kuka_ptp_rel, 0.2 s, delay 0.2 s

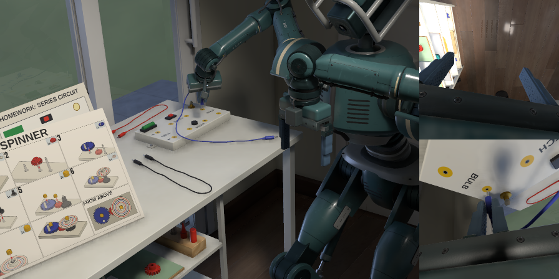R joints 58 134 -81 126 -113 80 -61, 102 -628 854, -24 -50 -83, 90 -44 1, 11. L joints 122 37 -95 105 -62 97 -111, 396 130 1006, 0 0 -100, 0 100 0, 110. Torso joints 262. Base. Camera 1313 989 1615, -55 -72 -41, -78 63 -6

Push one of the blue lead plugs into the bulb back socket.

R: PTP_REL {A1 0.63, A2 -0.52, A3 -1.16, A4 -0.15, A5 -0.87, A6 -0.11, A7 0.39}
R: GRIP(0.4)
L: PTP_REL {A1 0.00, A2 -0.05, A3 0.00, A4 -0.04, A5 0.00, A6 0.01, A7 0.01}
